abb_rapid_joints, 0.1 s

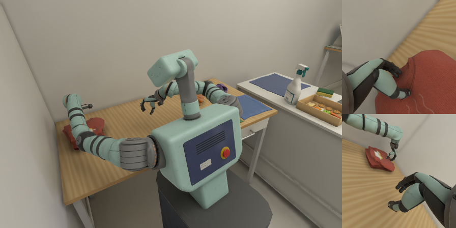R joints 86 47 -49 130 80 -101 98, 482 1 937, 14 18 -97, 86 47 21, 35, tips 13 16 104, 18 63 105, 3 63 105. L joints 79 39 -15 50 70 -94 30, 745 307 845, -12 0 -99, -99 9 12, 42, tips 12 -12 104, 18 -67 105, 4 -66 105. Torso joints 130. Base. Camera -374 400 1523, 70 -45 -55, -56 -82 -4
T_ROB_R: MoveAbsJ [86.0,47.0,-49.2,129.9,80.4,-101.2,98.1], vmax, fine, tool0;
T_ROB_R: g_MoveTo 34.6;
T_ROB_R: Set_thumb [13.0,15.8,104.2];
T_ROB_R: Set_index [17.6,62.9,105.0];
T_ROB_R: Set_middle [3.3,63.1,105.0];
T_ROB_L: MoveAbsJ [78.7,38.9,-15.0,49.5,70.0,-94.2,30.3], vmax, fine, tool0;
T_ROB_L: g_MoveTo 42.1;
T_ROB_L: Set_thumb [12.2,-11.9,104.4];
T_ROB_L: Set_index [18.3,-66.8,105.4];
T_ROB_L: Set_middle [3.7,-66.5,104.9];
Set_torso [129.9];
Set_base [0.0,0.0,0.0];

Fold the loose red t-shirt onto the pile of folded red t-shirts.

T_ROB_R: Set_thumb [12.9,15.9,104.2];
T_ROB_R: Set_middle [3.3,63.4,104.7];
T_ROB_L: MoveAbsJ [78.5,38.9,-15.0,49.6,69.9,-93.9,30.2], vmax, fine, tool0;
T_ROB_L: g_MoveTo 41.5;
T_ROB_L: Set_thumb [12.5,-12.3,104.4];
T_ROB_L: Set_index [19.0,-67.4,105.4];
T_ROB_L: Set_middle [3.8,-66.3,104.8];
